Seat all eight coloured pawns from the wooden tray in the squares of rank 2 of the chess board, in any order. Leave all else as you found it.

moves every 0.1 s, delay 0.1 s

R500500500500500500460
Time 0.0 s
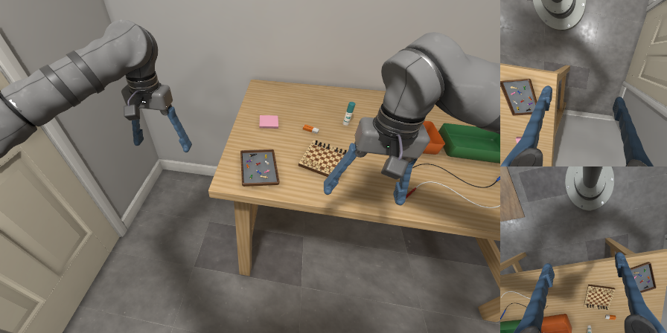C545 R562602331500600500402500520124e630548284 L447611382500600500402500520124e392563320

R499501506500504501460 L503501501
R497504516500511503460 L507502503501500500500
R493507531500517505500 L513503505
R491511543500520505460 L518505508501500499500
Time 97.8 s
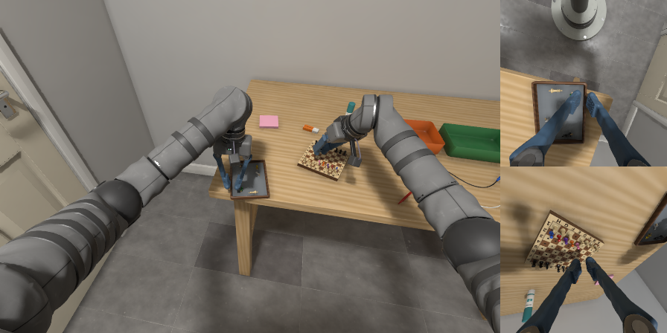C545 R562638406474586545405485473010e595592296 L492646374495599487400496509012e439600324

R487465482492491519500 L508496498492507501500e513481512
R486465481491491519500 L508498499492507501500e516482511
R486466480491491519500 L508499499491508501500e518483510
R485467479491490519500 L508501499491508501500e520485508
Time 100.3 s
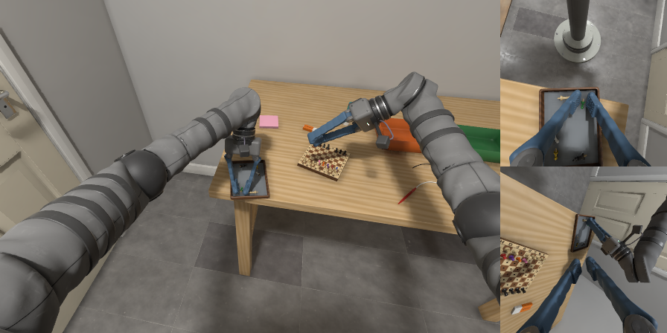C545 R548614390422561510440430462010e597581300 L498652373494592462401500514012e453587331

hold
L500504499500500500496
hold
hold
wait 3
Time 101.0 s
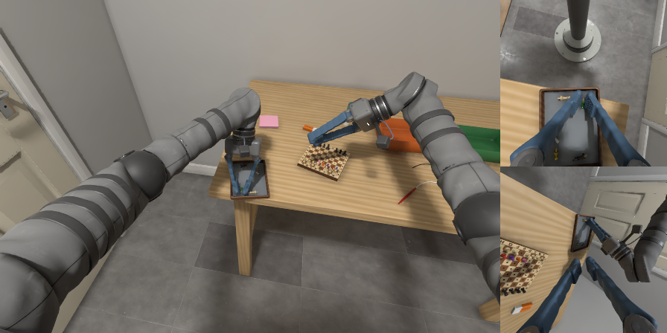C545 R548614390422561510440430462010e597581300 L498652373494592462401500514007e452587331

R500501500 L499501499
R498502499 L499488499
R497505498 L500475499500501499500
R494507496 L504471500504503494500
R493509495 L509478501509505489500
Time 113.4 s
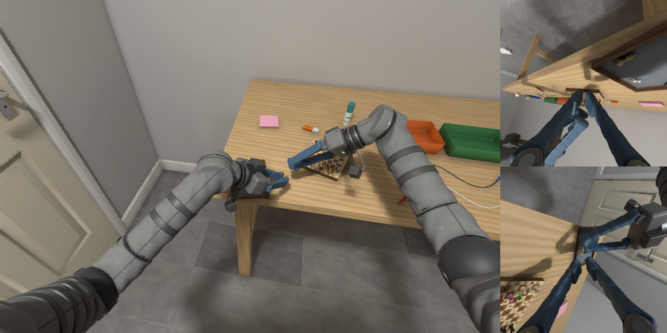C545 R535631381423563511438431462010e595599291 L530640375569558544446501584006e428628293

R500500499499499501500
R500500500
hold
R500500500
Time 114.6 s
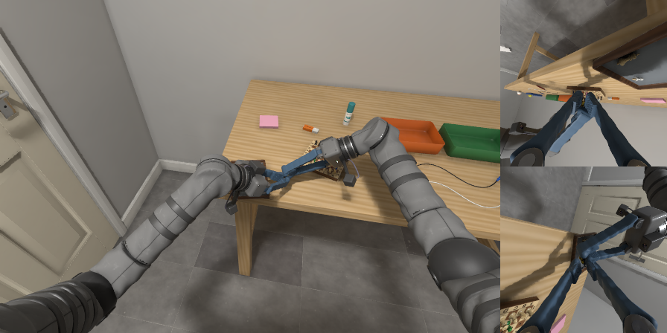C545 R531636379417556506446424465010e592601292 L531639375570556544446500584006e428629291

hold
R500500500500500500496
hold
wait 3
L500500500
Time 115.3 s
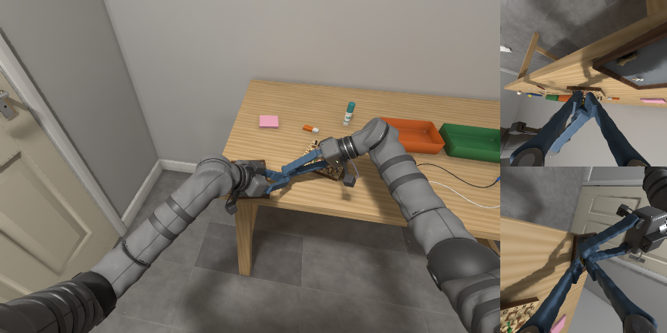C545 R531636379417556506446424465006e592601291 L531639375570556544446500584006e428629291

hold
hold
L500500500500500500506
hold
hold
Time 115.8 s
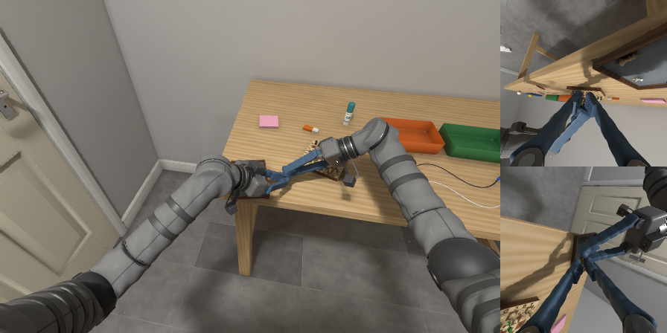C545 R531636379417556506446424465005e592601291 L531639375570556544446500584006e428629291

hold
hold
hold
L495505497498500503500
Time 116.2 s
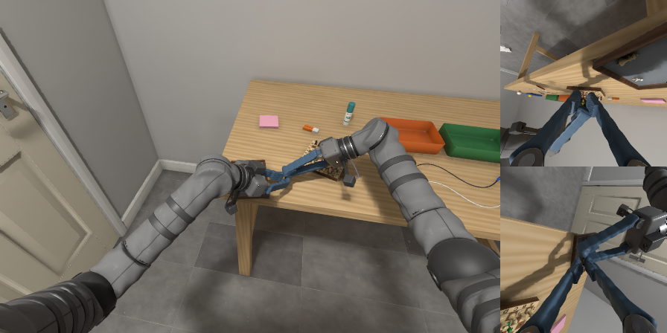C545 R531636379417556506446424465004e592601291 L531639375570556544446500584012e428629291

L486513492494500510500
L483516490492500512500
L487512492
hold
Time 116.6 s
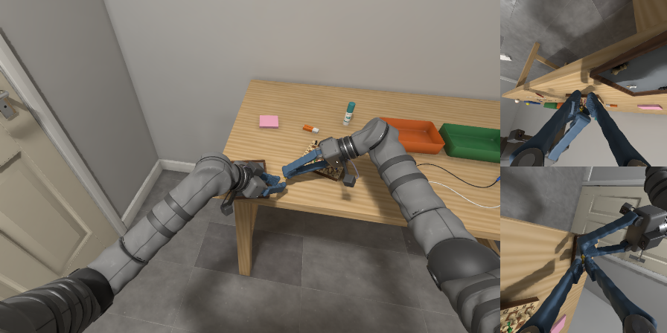C545 R531636379417556506446424465004e592601291 L527643373565564541446500584012e426627292

L498502499499500502500
hold
L500500500
hold
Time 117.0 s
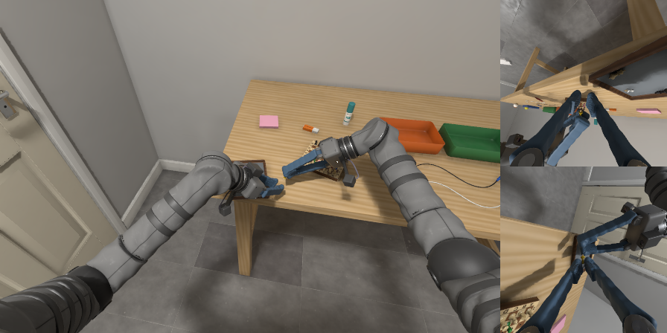C545 R531636379417556506446424465004e592601291 L526644372563566540446500584012e426627293

R501500500500501499500 L500500500499500500500
R504498504502503494500 L496500501493499503500
R509497509504506490500 L491500503486498506500
R515495516506508486500 L486499509481496508500
R519496521507508485500 L484498516479495509500
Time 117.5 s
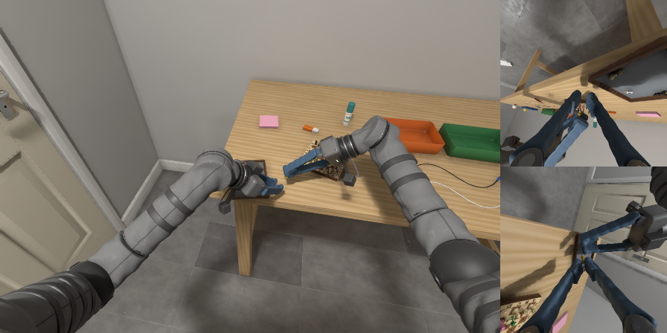C545 R532635380421560509441427465004e593601291 L525644372561571536445504584012e426625296

R522497525507508484500 L484498521479494510500
R523499526507508484500 L486498523478492510500
R523500527506509484500 L490498516473478506500e522475531
R522500527507509484500 L494499508468461501500
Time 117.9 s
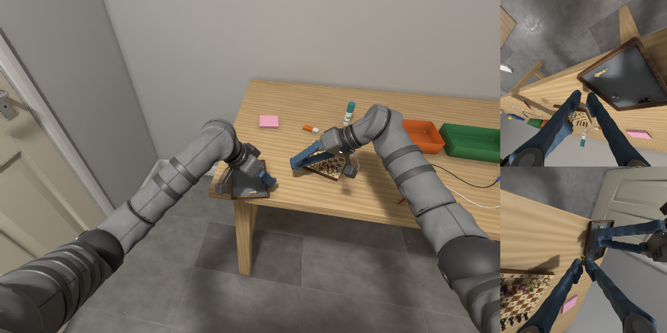C545 R539634387434572521426442467004e595598292 L520644378550584521439517577012e430616309

R522501527506509484500 L497500502465447499500
R522502527507508483500 L499501500464441499500
R522503527506508483500 L499500500465439500500
R523504527506508483500 L499501500467441501500
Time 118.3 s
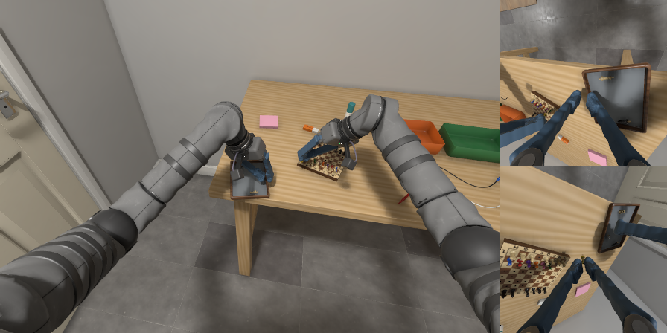C545 R546635396451581532413459471004e595594294 L518643381542590511411538526012e437610316

R523505526506509483500 L496500507472455506500
R522507525507509483500 L492501517477472510500
R518509521507508483500 L490502524481485513500
R513510516506508484500 L490504524483491515500
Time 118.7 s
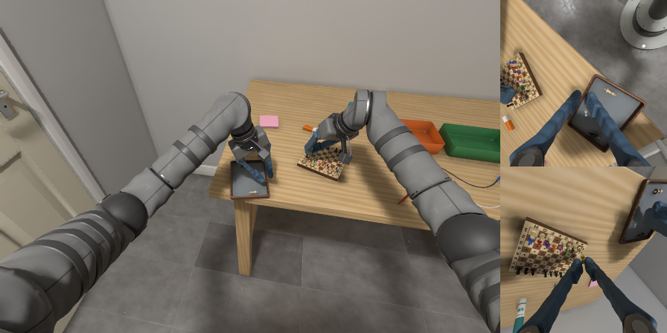C545 R554637405471586542405479478004e593591297 L517644383533594500412531463012e442603322

R508512509504506489500 L492507519484492515500
R503513504 L494509512485493515500
R500511500501501498500 L496507506490495511500
R499506500 L498504502
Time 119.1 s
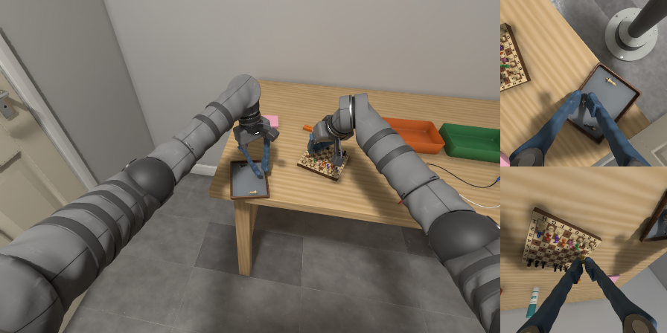C545 R558640409487587548401494484004e590591298 L514646390518597483414507450012e458588330

hold
hold
hold
hold
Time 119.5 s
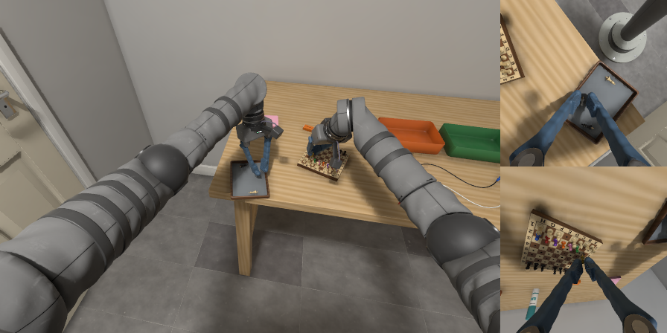C545 R557642409487587548401494484004e590592298 L514647390513597479415500448012e464583331

R499505499 L497505499500504500500
R499510499 L495509498500508500500
R499512499 L495511497500508500500
R499510500 L497510498
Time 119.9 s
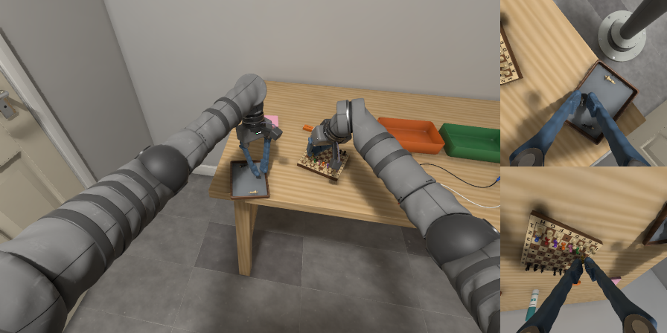C545 R557643409487587548401494484004e589592298 L513648390512597479413500451012e464583331

R499506500 L499507499
R499505500 L500505500500501500500
L499503500500502500500
R500503500 L498503499500504501500
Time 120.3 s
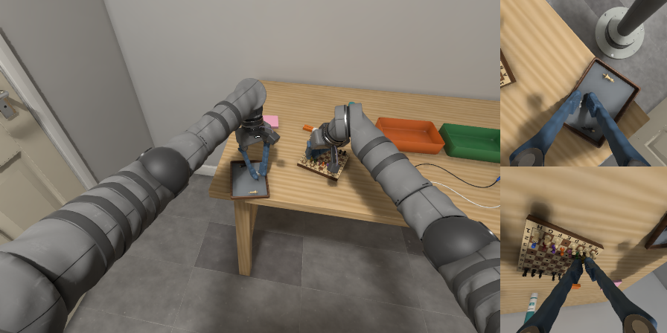C545 R557646409487587548401494484004e588593297 L512651389511597479411500455012e464584330

L497503499500505501500
L497504498500506501500
L498505499499505500500
L498505498
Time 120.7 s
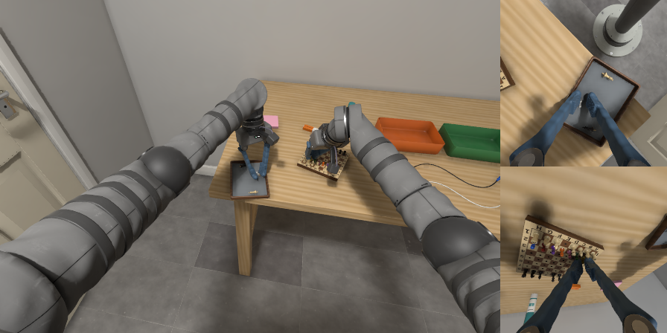C545 R557646409487587548401494484004e588593297 L512651389510597478409500460012e465583331

L498507498
L497509498500501501500
L497510498
hold
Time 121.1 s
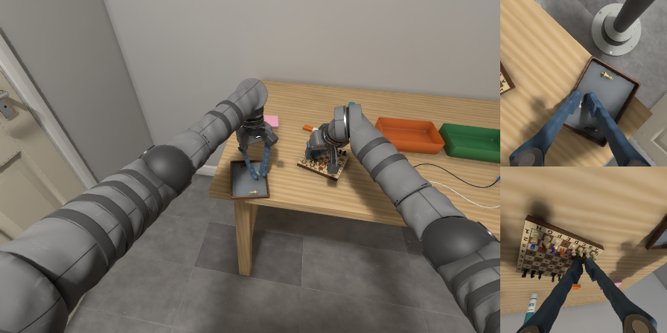C545 R557646409487587548401494484004e588594297 L512651389510597478407501462012e466583331

hold
hold
L499504499499499500497
hold
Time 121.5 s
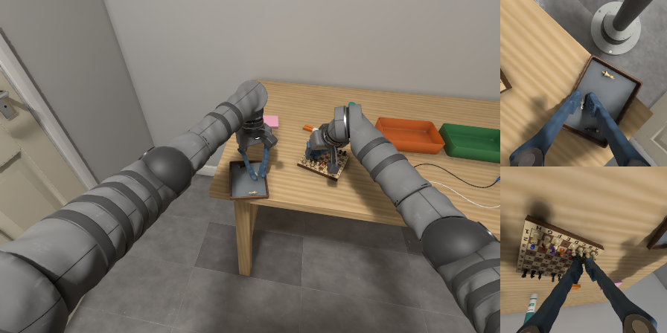C545 R557646409487587548401494484004e588594297 L512652389509597478407500463012e466583330

L499504499499499501497
L500504499500500501497
hold
L500504499500500500500
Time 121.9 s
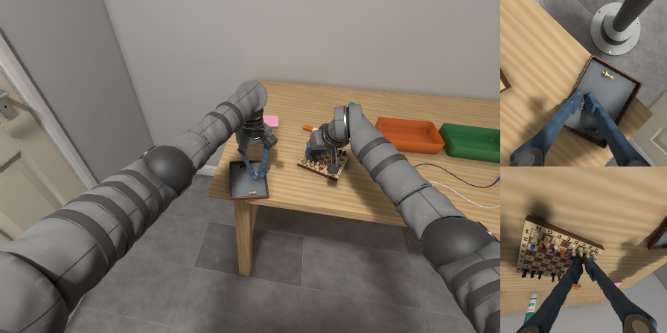C545 R557646409487587548401494484004e588594297 L511652389509597478407500462007e466583331

hold
R500502500 L499493499
R500504500 L499478499
R500505500 L499474499
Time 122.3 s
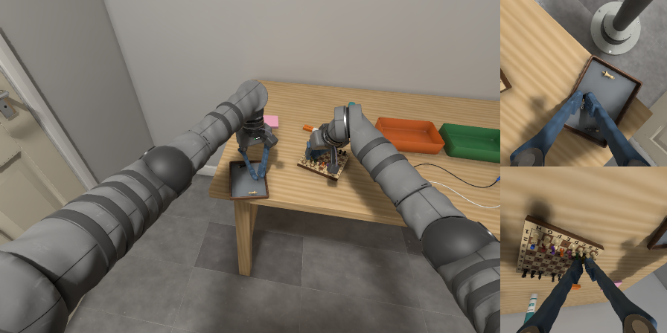C545 R557647409487587548401494484004e588594297 L511652389509597478407500463006e466583331

L500481500500500500508
hold
hold
hold
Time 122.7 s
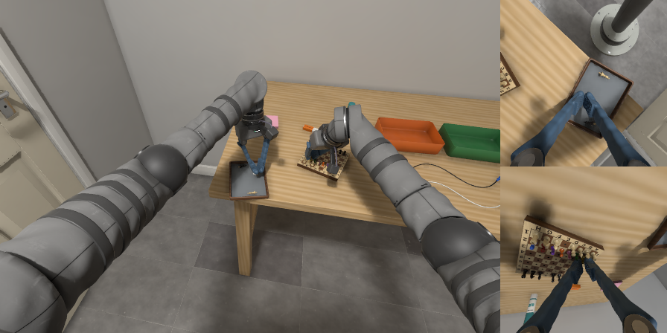C545 R557647409487587548401494484004e588594297 L511645389509597478407500462000e464583331

hold
R500500500
hold
hold
hold
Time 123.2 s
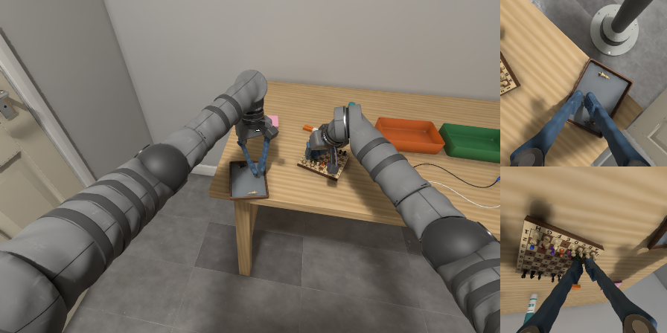C545 R557647409487587548401494484004e588594297 L511645389509597478407500462006e464583331

hold
L500500500500500500540
L500500500500500500540
L500500500500500500540
L500500500500500500540
L500500500500500500540
L500500500500500500528
hold
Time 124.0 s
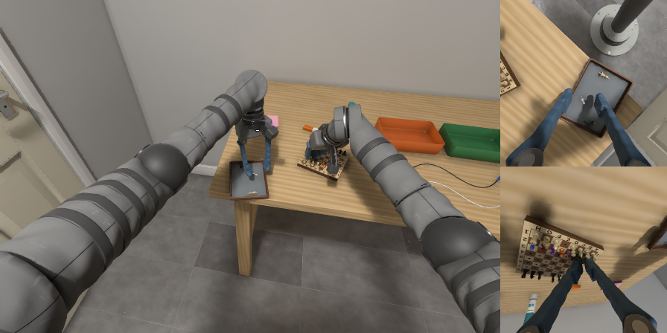C545 R556647409487587548401494484004e588594297 L511645389509597478407500462046e464583331

hold
hold
R500502500
R501504500500500501500
hold
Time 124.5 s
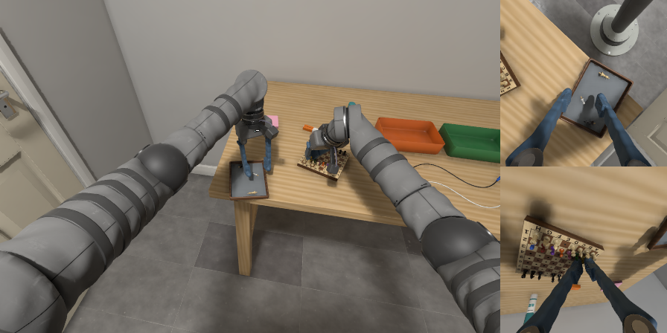C545 R556647409487587548401494484004e588594297 L511645389509597478407500462050e464583331

hold
hold
R501503500 L501501502498495494462
R502502500 L502502504495488489500
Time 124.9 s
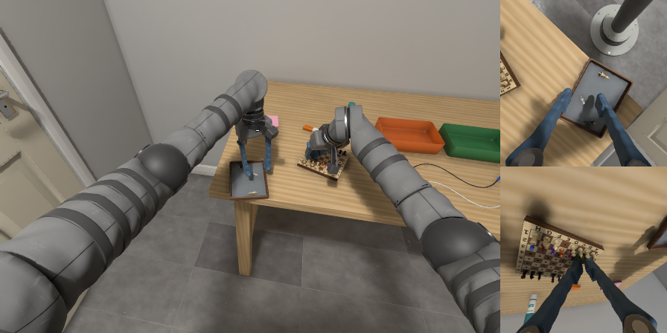C545 R557647409486586548402493484004e588594297 L511645389509597478407500462050e464583331

R501504500 L501502504491469492500
R501505500 L502502502487455497500
R501506500 L503502501486457497500
L503503502488470492500
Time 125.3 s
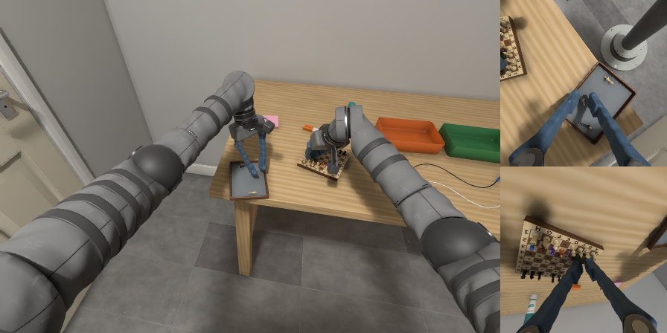C545 R557647409486586548402493484004e588594297 L512645390523594474422503438012e461583331

L501503503493485491500
hold
L501501501499498497500
hold
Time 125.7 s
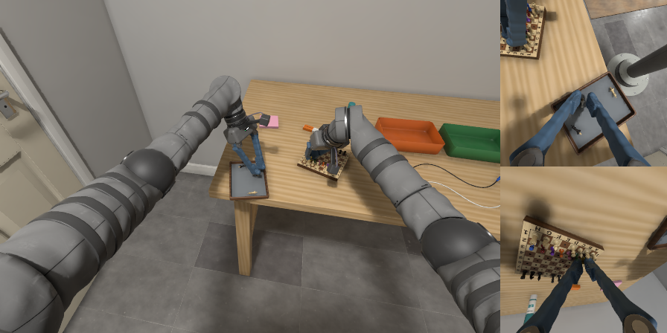C545 R557647409486586548402493484004e588594297 L513646391537589472441500419012e457586331

hold
R502503500500500500504
R502502500
hold
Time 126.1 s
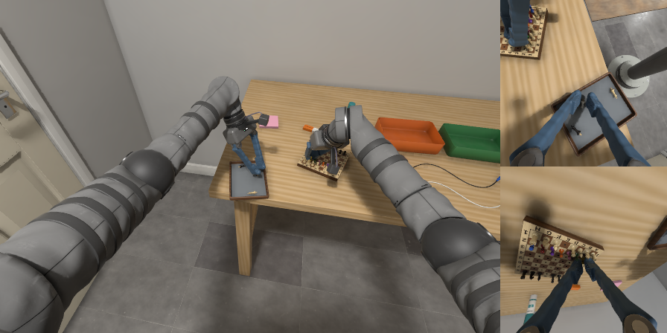C545 R557647409486586548402493484004e588594297 L513646391539588473442500419012e457586331

hold
hold
hold
R501500500 L499504499
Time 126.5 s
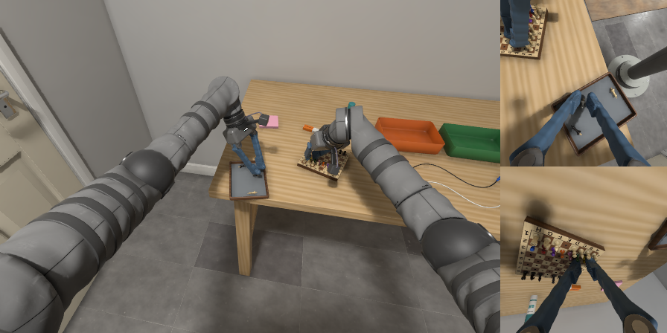C545 R557647409486586548402493484010e588594297 L513646391538588473442500419012e457586331

L499508498
R500496501 L499512498
R500492503 L500511499
R499485505 L500509500
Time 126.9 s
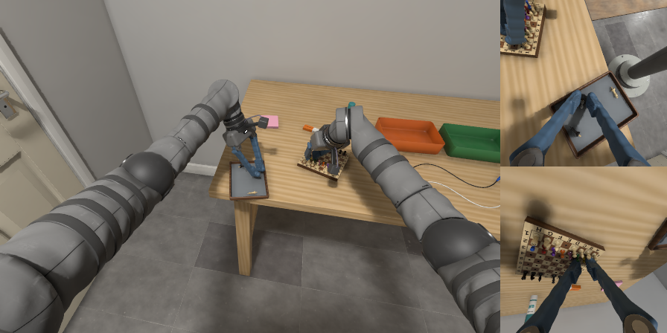C545 R557647409486586548402493484010e588594297 L512648390538588473442500419012e456587331

R499480506 L500507500
R497478502498497506500 L501506500
R497477497495493512500 L501507499
R497474490493490517500
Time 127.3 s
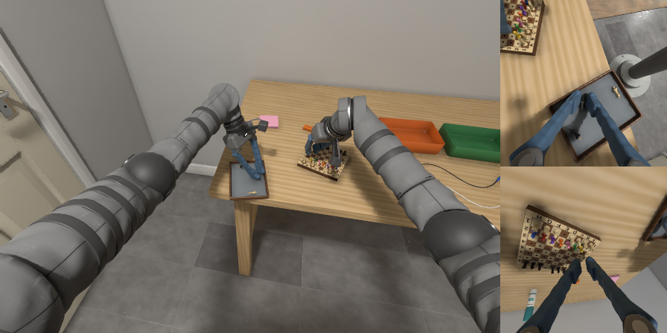C545 R556641410483586547402490483010e588591299 L512651390538588472441500419012e457587330

R496468485493489519500
R494466480493489520500
R494464478493489520500
R493465477492489520500
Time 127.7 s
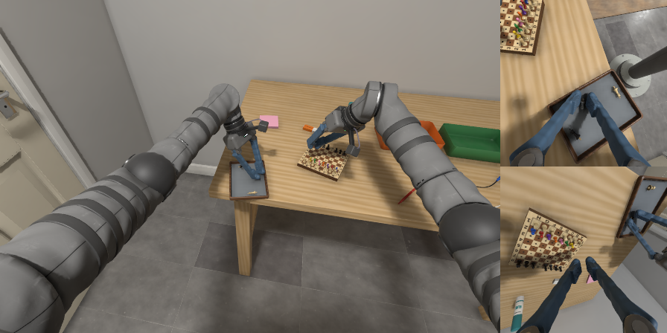C545 R555630405459584537409468473010e593587299 L512651390538588473441500419012e457587331

R492466475492489520500
R491468473492488520500
R490470473492488520500
R488478475492488520500
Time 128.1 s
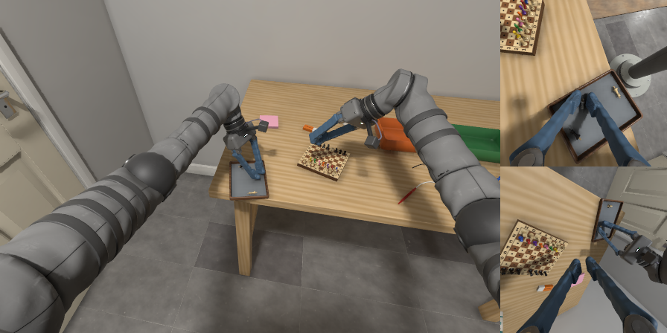C545 R552619397437574524423446466010e598583299 L512651390538588473441500419012e457587331

R488488479492489519500
R491495486
R495498493497496507500
R498499498
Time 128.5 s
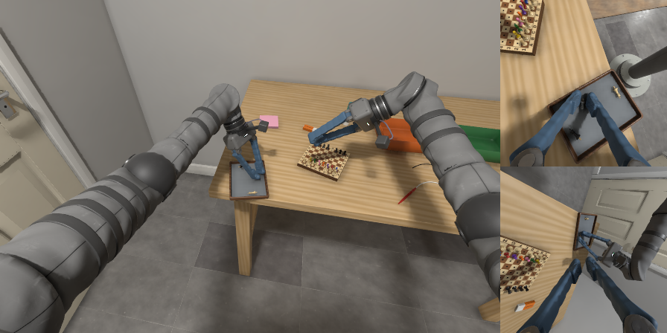C545 R549615391423563512438431463010e597581300 L512651390538588473441500419012e457587330

hold
hold
hold
L501504499500500500496
hold
